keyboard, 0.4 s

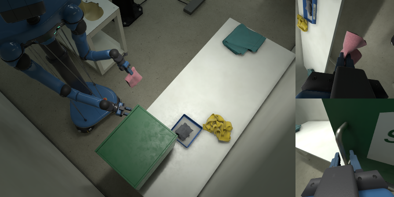R -169 1617 587, 92 36 -17, -18 0 -98, 32. L -191 1592 925, 49 82 -29, -72 57 40, 9. Base. Camera 2608, -3 92 40, 100 3 0

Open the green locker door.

R> x6 L> x4
